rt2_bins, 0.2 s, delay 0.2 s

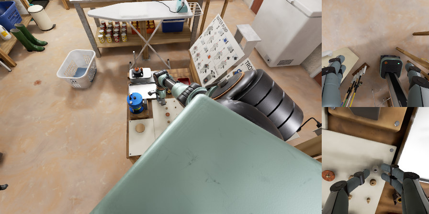R 473 -502 845, 0 0 -100, 88 -47 0, 24, tips 0 -21 146, 12 20 147, -12 20 146. L 552 336 1086, 0 0 -100, 0 -100 0, 126, tips 0 75 145, 12 -74 147, -12 -74 147. Base. Head -50 57. Camera 100 -54 1674, 35 -42 -84, -76 -64 0

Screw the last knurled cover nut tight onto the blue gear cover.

0 128 128 128 128 128 128 232 128 130 128 128 126 128 128 127 128 128 128 128 128 128 128 0 128 128 128 128 128 128 128 128 128 128 128 128 128 128
